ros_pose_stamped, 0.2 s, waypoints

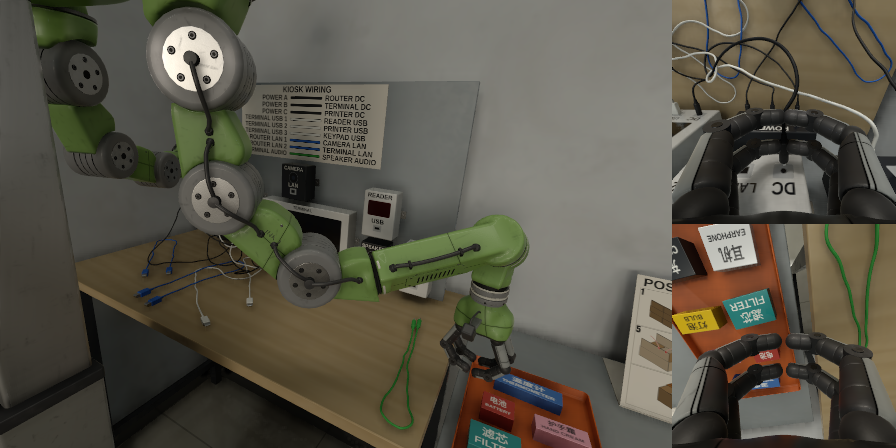R 339 -574 923, 5 0 -100, 17 99 0, 3, tips 19 -9 131, 18 10 130, -18 9 131, -18 -9 130. L 583 375 1045, 2 0 -100, -1 100 0, 0, tips 19 6 130, 18 -6 131, -18 -10 130, -18 11 130. Base. Camera -247 -581 1336, 85 46 -28, 49 -87 6
right_pose: {position: {x: 0.3387, y: -0.5738, z: 0.9226}, orientation: {x: 0.086, y: 0.996, z: 0.000, w: 0.023}}
right_gripper: {position: 0.0030}
right_thumb: {thumb_x: 0.0187, thumb_y: -0.0093, thumb_z: 0.1307}
right_index: {index_x: 0.0184, index_y: 0.0097, index_z: 0.1301}
right_middle: {middle_x: -0.0184, middle_y: 0.0095, middle_z: 0.1306}
right_ring: {ring_x: -0.0184, ring_y: -0.0094, ring_z: 0.1305}
left_pose: {position: {x: 0.5833, y: 0.3752, z: 1.0453}, orientation: {x: -0.003, y: 1.000, z: 0.002, w: 0.012}}
left_gripper: {position: 0.0000}
left_thumb: {thumb_x: 0.0189, thumb_y: 0.0060, thumb_z: 0.1302}
left_index: {index_x: 0.0184, index_y: -0.0060, index_z: 0.1309}
left_middle: {middle_x: -0.0184, middle_y: -0.0099, middle_z: 0.1303}
left_ring: {ring_x: -0.0184, ring_y: 0.0107, ring_z: 0.1304}
base: {forward: 0.0000, left: 0.0000, turn_left: 0.000}

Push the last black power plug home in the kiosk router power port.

right_pose: {position: {x: 0.3389, y: -0.5739, z: 0.9225}, orientation: {x: 0.086, y: 0.996, z: 0.000, w: 0.023}}
right_gripper: {position: 0.0026}
right_thumb: {thumb_x: 0.0187, thumb_y: -0.0096, thumb_z: 0.1304}
right_index: {index_x: 0.0184, index_y: 0.0099, index_z: 0.1303}
right_middle: {middle_x: -0.0184, middle_y: 0.0090, middle_z: 0.1303}
right_ring: {ring_x: -0.0184, ring_y: -0.0097, ring_z: 0.1303}
left_pose: {position: {x: 0.5880, y: 0.3743, z: 1.0462}, orientation: {x: -0.003, y: 1.000, z: 0.002, w: 0.012}}
left_thumb: {thumb_x: 0.0186, thumb_y: -0.0139, thumb_z: 0.1133}
left_index: {index_x: 0.0184, index_y: 0.0248, index_z: 0.1030}
left_middle: {middle_x: -0.0184, middle_y: 0.0200, middle_z: 0.1048}
left_ring: {ring_x: -0.0184, ring_y: -0.0192, ring_z: 0.1045}
base: {forward: 0.0001, left: 0.0000, turn_left: 0.000}
